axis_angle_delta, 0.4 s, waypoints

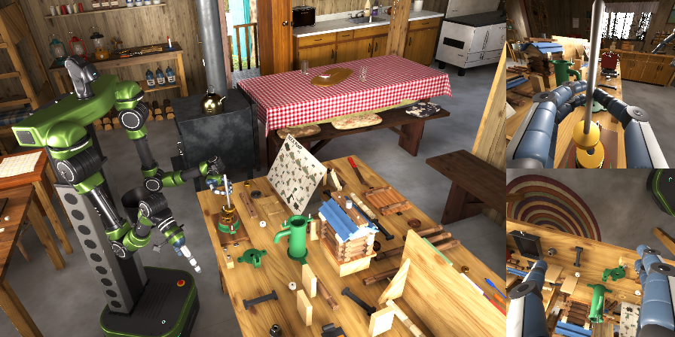R 522 -367 252, 29 1 -96, -69 69 -21, 126, tips 0 -75 146, 12 74 147, -12 74 147. L 539 82 225, 71 -70 -5, -70 -71 -2, 6, tips 0 11 144, 12 -12 147, -12 -12 146. Base. Camera 978 -1189 1190, -20 82 -54, 98 19 -7

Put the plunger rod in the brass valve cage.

right position: 0.0 -0.1 0.0; rotation: 0.43 -0.59 -0.68 0.5; thumb: 0.0 0.0 0.0; index: 0.0 0.0 0.0; middle: 0.0 0.0 0.0
left position: -1.4 -0.1 -1.0; rotation: -0.53 0.51 -0.68 1.4; gripper: 0.0; thumb: 0.0 -1.5 -0.6; index: 0.0 1.4 -0.6; middle: 0.0 1.4 -0.6
base: -0.1 0.0 0.0
